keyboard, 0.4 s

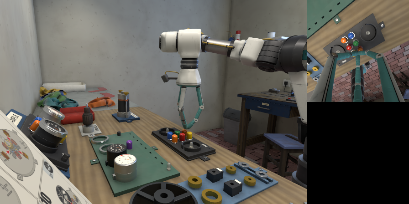R 122 215 636, 0 100 0, 57 0 82, 0, tips 0 -5 199, 5 3 200, -4 3 200. Camera 1126, 0 20 98, 100 -1 0

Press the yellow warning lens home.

> d3 f26 s8 thumb 0 -2 1 index 1 1 1 middle -2 0 1
